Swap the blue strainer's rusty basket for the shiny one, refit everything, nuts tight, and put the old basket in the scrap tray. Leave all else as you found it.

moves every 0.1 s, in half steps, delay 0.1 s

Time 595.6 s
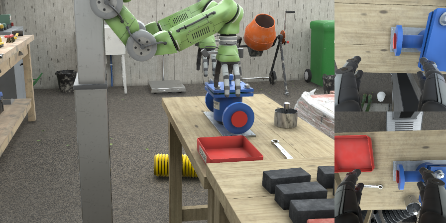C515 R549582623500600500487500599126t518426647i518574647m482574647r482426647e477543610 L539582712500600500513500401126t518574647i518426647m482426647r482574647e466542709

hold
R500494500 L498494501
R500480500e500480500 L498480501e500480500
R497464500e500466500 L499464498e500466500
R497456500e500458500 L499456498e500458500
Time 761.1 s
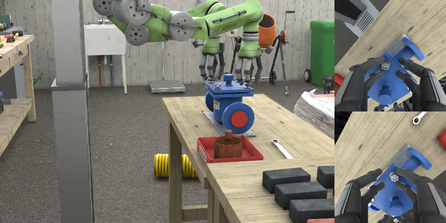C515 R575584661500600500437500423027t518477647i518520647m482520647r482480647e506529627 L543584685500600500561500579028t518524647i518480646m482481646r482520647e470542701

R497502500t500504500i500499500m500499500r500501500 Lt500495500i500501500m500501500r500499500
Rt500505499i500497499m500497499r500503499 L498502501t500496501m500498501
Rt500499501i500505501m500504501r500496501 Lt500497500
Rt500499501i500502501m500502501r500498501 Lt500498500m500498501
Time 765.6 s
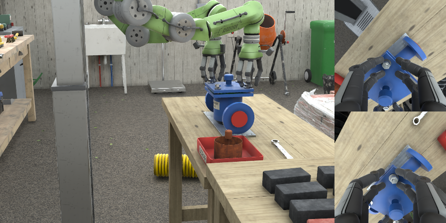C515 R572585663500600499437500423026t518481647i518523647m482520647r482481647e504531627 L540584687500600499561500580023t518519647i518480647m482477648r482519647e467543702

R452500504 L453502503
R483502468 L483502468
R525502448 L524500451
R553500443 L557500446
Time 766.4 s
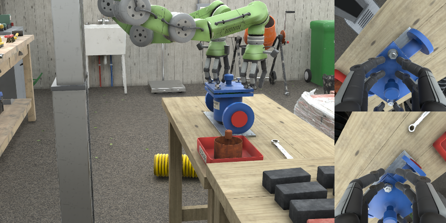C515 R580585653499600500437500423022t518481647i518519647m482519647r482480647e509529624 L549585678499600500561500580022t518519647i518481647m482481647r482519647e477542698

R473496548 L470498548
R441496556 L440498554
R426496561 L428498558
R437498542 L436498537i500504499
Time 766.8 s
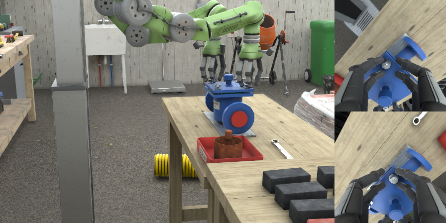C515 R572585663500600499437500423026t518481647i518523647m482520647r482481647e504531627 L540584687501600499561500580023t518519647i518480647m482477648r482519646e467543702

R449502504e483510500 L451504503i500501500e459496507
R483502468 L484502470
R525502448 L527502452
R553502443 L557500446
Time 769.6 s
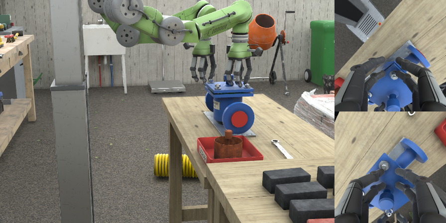C515 R569584659501600500437501422022t518481646i518519647m482519647r482481647e501532624 L537585683501600500560500580021t518519647i518481647m482481646r482526648e467543701

R569510445 L573500447r500492498
R557502480 L558498482r500497499
R533502516 L533496519r500499500
R489494544 L486496544
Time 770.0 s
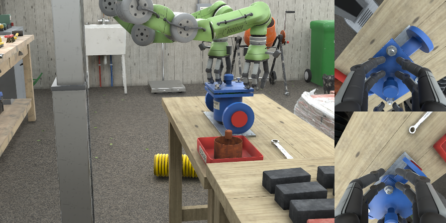C515 R582586654499600500437499423022t518481647i518519647m482519647r482480647e510529625 L550585678499600500561500579022t518519647i518481647m482481647r482519646e477541698

R448494555 L447496554
R428496558 L428498555
R430496554 L428500550i500506498
R445500516 L445502516i500502499
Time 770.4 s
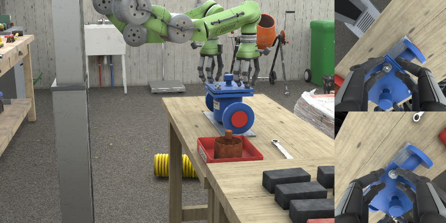C515 R569584664501600500437500423025t518481647i518522648m482520647r482481647e503532627 L538584688501600500561500580022t518519647i518481647m482478647r482519647e465543703

R468504478 L470504482
R508502453 L514502456
R544500445 L548500447
R565500440 L563500444i500499500
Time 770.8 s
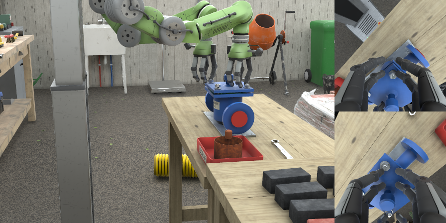C515 R569584659501600500437500422026t518477648i518519647m482519647r482481647e501532624 L538585683500600500560500580021t518519647i518482646m482481647r482523647e467543701

R563506444t501505499 L565500450
R552498481t500501500 L551496482
R531498517r500505499 L526496516
R490496546 L484498540
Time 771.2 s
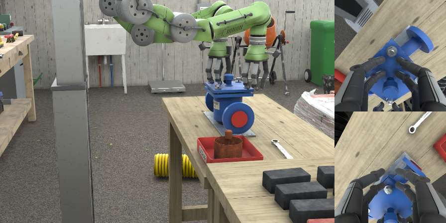C515 R581585654499600500437500423022t518481647i518519647m482519647r482481647e510529625 L550585678499600500561500579022t518519647i518481646m482481647r482519647e477542698

R453496555 L448498551
R431498555r500499500 L430498554
R429496549m500495498r500499500 L431498551i500505499
R445500516m500498499 L447500518i500502500
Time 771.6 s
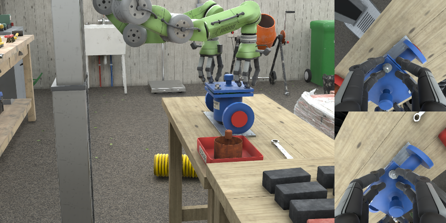C515 R569585664500600500437500423025t518481647i518522648m482520647r482481647e502532627 L538585688501600500561500580023t518519647i518480647m482478648r482519647e465543703

R470500482i500497499 L470502482m500503499
R511500456 L514502456
R545502446r500501500 L549502448
R565502443 L564500445
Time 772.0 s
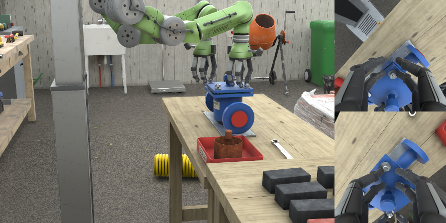C515 R570585659501600500437500422025t518478648i518519647m482519646r482480647e502532624 L539585683500600500560500580022t518519647i518481647m482481647r482523648e467543701

R563504447t501504498 L562498449r500495499
R550496477t500501499r500501500 L548496481r500499500
R526498513 L526498516
R487496541 L485496542
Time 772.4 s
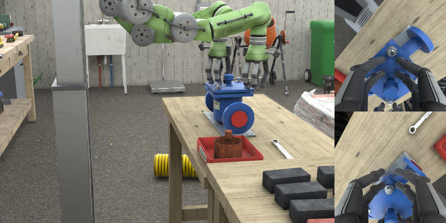C515 R581586654499600500437499423022t518481646i518519647m482519646r482480647e510530625 L550586678499600500561500579022t518519647i518481647m482481647r482519647e477542698

R452496553 L451496552
R431496555 L431498555
R432496552 L431500551
R447500518m500499500 L445502516
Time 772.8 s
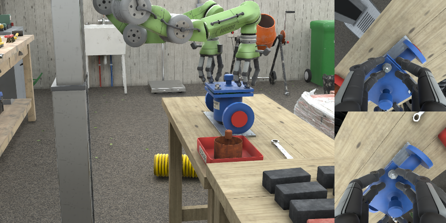C515 R569585664500600500437500423024t518481646i518521647m482519646r482481647e502532627 L538585688501600499561500580022t518519647i518481647m482478647r482519647e465543703

R469502483 L470504482
R512502458 L512502458
R543500450 L543500450
R538500464 L538498464r500498499
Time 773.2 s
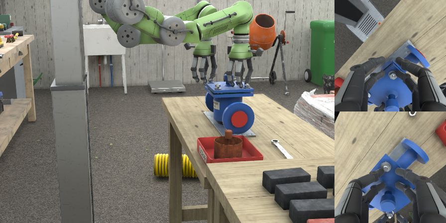C515 R570585659500600500437500422026t518478647i518519647m482519647r482481647e502533625 L538585683500600500560500580022t518519647i518481647m482481647r482524648e467544701

Lr500495498
Lr500498499
R493494500 Lr500499500
hold
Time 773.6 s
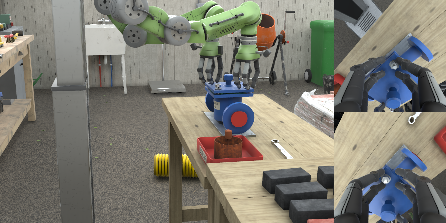C515 R572585656500600500437500423022t518481646i518519647m482519647r482481647e502532624 L540585681500600500561500579022t518519647i518481647m482481647r482519646e468543701

hold
R501500502 L501500502
R500500503 L501500504
R500500503
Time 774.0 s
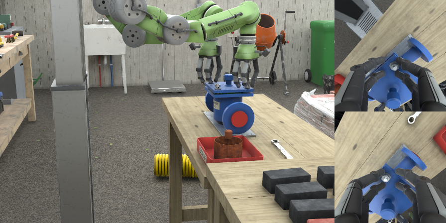C515 R572585657500600500437500423022t518481646i518519647m482519647r482481647e502532624 L540585681500600500561500580022t518519647i518481647m482481647r482519647e468543701

hold
R496498501
hold
R502498496 L502500496
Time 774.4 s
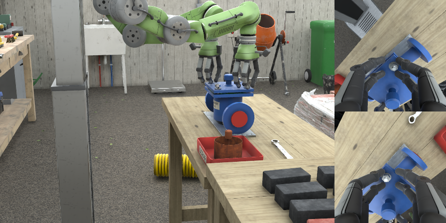C515 R571585657500600500437500423022t518481646i518519647m482519647r482481647e502532624 L540585682500600500561500580022t518519647i518481647m482481647r482519647e468543701

R526498477 L527500479
R546498465 L549500466
R549500483 L550498485
R532502512r500505499 L532498514
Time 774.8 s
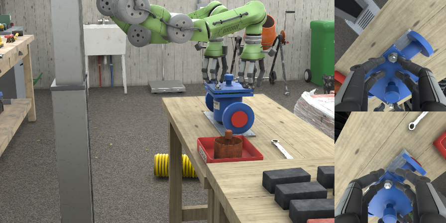C515 R579585653500600500437500423022t518481646i518519647m482519647r482480647e508530624 L548585678500600500561500579023t518520647i518481647m482481647r482519647e476542698

R490498538r500502499 L489498540
R449496550 L449496550
R428496558 L427498556
R428498555m500493499 L427498553i500507498
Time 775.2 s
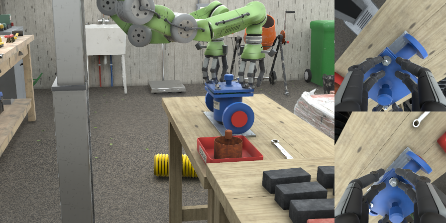C515 R573585662500600500437500423023t518481646i518520647m482521647r482482646e505531627 L542585686500600500561500580024t518519647i518479647m482480647r482519647e468543702

R444498522m500498500 L443500520i500502499
R470500485 L471502483
R511504456 L514502456
R547502445 L548502447
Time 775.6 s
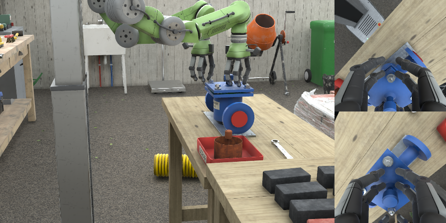C515 R566585662501600499437500423023t518481646i518519647m482519647r482482646e500533625 L535585686500600500561500580022t518519647i518481646m482481647r482519647e463544703

R565500443 L566500444
R561502448 L563498451
R547498480 L547496484
R526496516 L525496519
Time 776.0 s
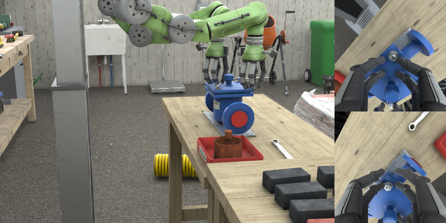C515 R580586653499600500437500423022t518481646i518519647m482519647r482480646e508530624 L549586677499600500561500580022t518519647i518481646m482481647r482519647e477542698

R486494544 L484498543
R452496553 L448498551
R432498557m500497499 L431500555
R432498552 L432498550i500505499
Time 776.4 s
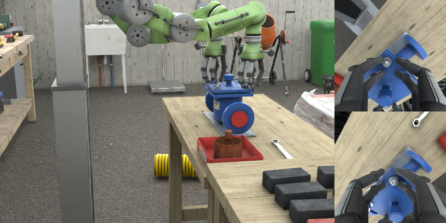C515 R573585662500600500437500423024t518481646i518521647m482520647r482481646e505531627 L541585686500600500561500579023t518519647i518480647m482479647r482519647e468543702

R445500519 L448500519
R469500483 L469502483
R509502457 L510500459
R545500446 L547500448
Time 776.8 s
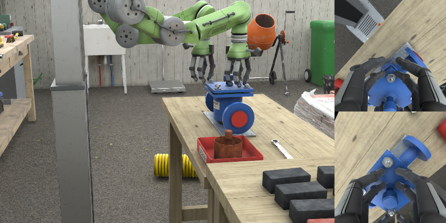C515 R567585662501600500437500423023t518480646i518519647m482519647r482481646e500533625 L535585686500600500561500580021t518519647i518481646m482481647r482519647e463544703

R563500444 L566500444
R563502447 L563500451
R550498480 L547498484
R526498516r500503500 L524496517i500499500
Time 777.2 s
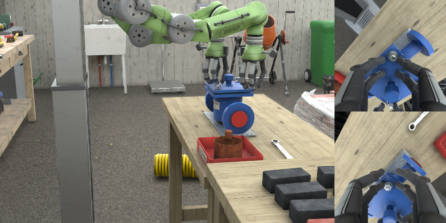C515 R580586653499600500437500423022t518481646i518519647m482519647r482480646e508530624 L548586678499600500561500580022t518519647i518481646m482481647r482519647e476542698

R486496544 L485496542
R454496549 L453496548
R458496534 L458500534i500503500
R480498517 L481498515i500506499
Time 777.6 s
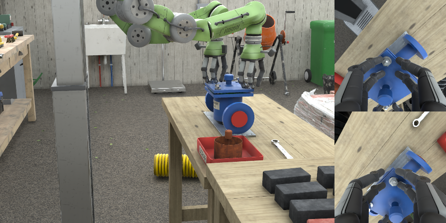C515 R575585660500600500437500423022t518481646i518519647m482520647r482481647e506531627 L543585685500600500561500580024t518519647i518479647m482481647r482519647e470543701

Li500502500
hold
hold
hold
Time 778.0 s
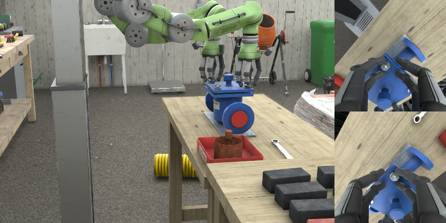C515 R575586661500600500437500423022t518481646i518519647m482519647r482481647e506531627 L544585686500600500561500580022t518519647i518481647m482481647r482519647e471543701

hold
R495496496 L495498496
hold
hold
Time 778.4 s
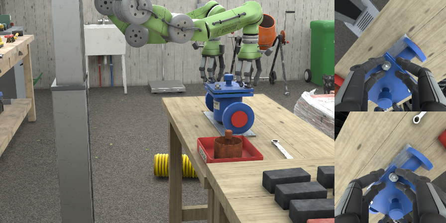C515 R575585661500600500437500423022t518481646i518519647m482519647r482481647e506531627 L543585685500600500561500580022t518519647i518481647m482481647r482519647e471543701

hold
R468500513 L472498519
R438498526 L446498535
R446498521 L443498516
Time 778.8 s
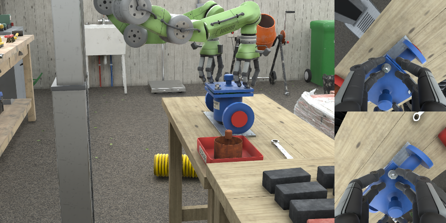C515 R569586663500600500437500423023t518481646i518520647m482519647r482481647e501533626 L539585688500600500561500579022t518519647i518481647m482476648r482519647e465544703

R480496507 L463498485m500506499
R522498480 L507500461m500502500
R553502458 L549502451
R567502446e524494496 L569502445e569486476
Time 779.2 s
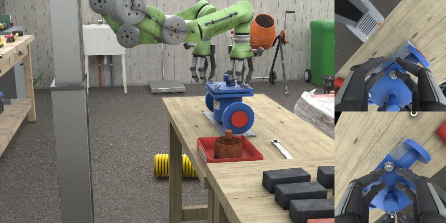C515 R571585660500600500437500423022t518481646i518519647m482519647r482481647e503532626 L538585683501600500560500580022t518519647i518481647m482481647r482524648e467544701

R563502447 L567502449
R536498465 L550496480
R503496491 L524496517
R466494521 L484496543
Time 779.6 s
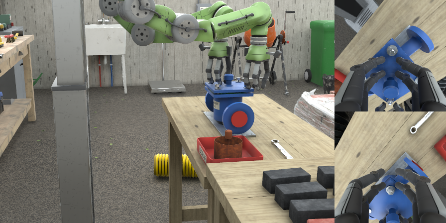C515 R580586653499600500437500423022t518481646i518519647m482519647r482481647e509531624 L550586678499600500561500579022t518519647i518481647m482481647r482519647e477541698

R442494546 L448496551
R433498554 L431498555
R438500551 L434500549
R463502531 L450502515
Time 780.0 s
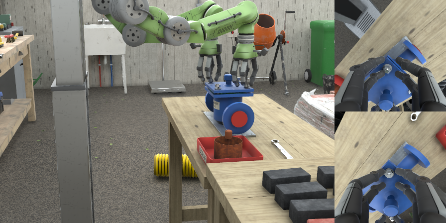C515 R568585663501600500437500423022t518481646i518519647m482519647r482481647e501534626 L537585689501600499561500580023t518519647i518480647m482479648r482519647e464543703

R493500507 L472502481
R528500478 L511500456
R546500458 L542500451
R535500466 L536498465
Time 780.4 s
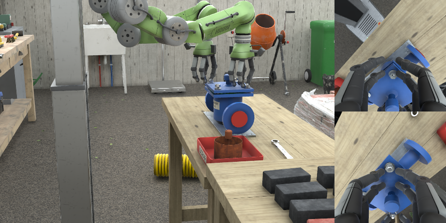C515 R571585660500600500437500423022t518481646i518519647m482519647r482481647e503533626 L538585683500600500560500580022t518519647i518481647m482481647r482523648e466543701

Lr500495499
hold
R494494502
Lr500501500
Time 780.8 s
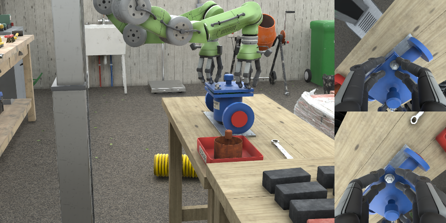C515 R573585658500600500437500423022t518481646i518519647m482519647r482481647e504532625 L540585681500600500561500580022t518519647i518481647m482481647r482519647e468543701

Lr500501500
R501502502 L503502500
R502502503 L504502502
hold
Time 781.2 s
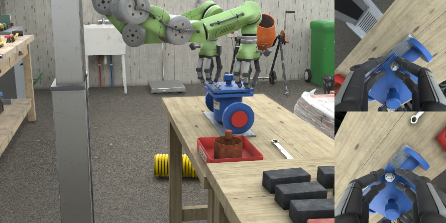C515 R573586659500600500437500423022t518481646i518519647m482519647r482481647e504532626 L540585681500600500561500580022t518519647i518481647m482481647r482519647e468543701

hold
hold
R492476496500506500500 L498476504500506500500
R488458489500518500500 L505460511500518500500
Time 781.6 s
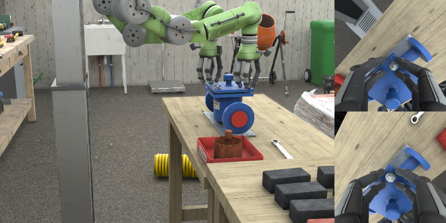C515 R573584659500600500435500424022t518481646i518519647m482519647r482481647e504532625 L540584682500600500562500579022t518519647i518481647m482481647r482519647e469542701

R473466475500550500500 L524468527500548500500
R455488463500580500500 L543488543500578500500
R442498462500594500500 L557496543502594499500
R435500473500598500500 L565498533502598499500
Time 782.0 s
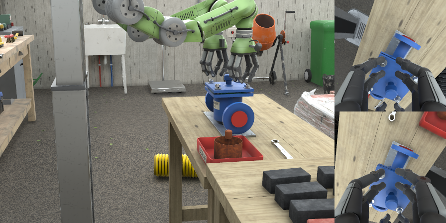C515 R565579653501600500407501464022t518481646i518519647m482519647r482481647e496535621 L549580689500600500592500540022t518519647i518481647m482481647r482519647e475537701

R432500486500600503500 L574498515502600499500
R436502499500600503500 L578498497499600498500
R444502510500598503500 L579500477499596498500
R453506516500588503500 L574504466500588497500
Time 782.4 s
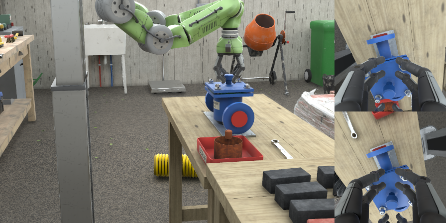C515 R552579652501600500406501535022t518481646i518519647m482519647r482481647e487540618 L565580689499600500595501470022t518519647i518481647m482481647r482519647e490530700

R470520513498560501500 L550516470500560497500
R485532506500530500500 L522528482500530497500
R492522503501512502500 L504522492
R494506502
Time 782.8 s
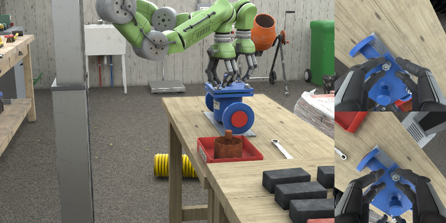C515 R548584653500600500421500561022t518481646i518519647m482519647r482481647e484544617 L572584685499600501583501444022t518519647i518481647m482481647r482519647e496529698

R496500501500500500500 L497498500499500498500
hold
hold
hold
hold
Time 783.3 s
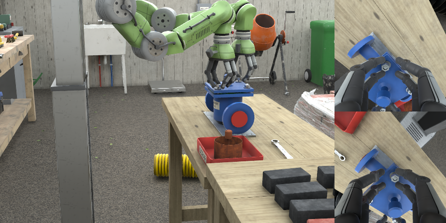C515 R548584654500600500421500561022t518481646i518519647m482519647r482481647e484544617 L572584685500600500583500444022t518519647i518481647m482481647r482519647e496529698

hold
L496498498
R497498500
hold
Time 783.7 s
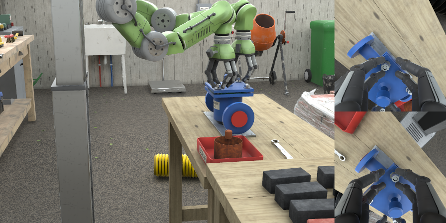C515 R548584654500600500421500561022t518481646i518519647m482519647r482481647e484544617 L572584685500600500583500444022t518519647i518481647m482481647r482519647e496529698

hold
R518498526 L518498529
R533498550 L531498554
R513498554 L510498559m500501499
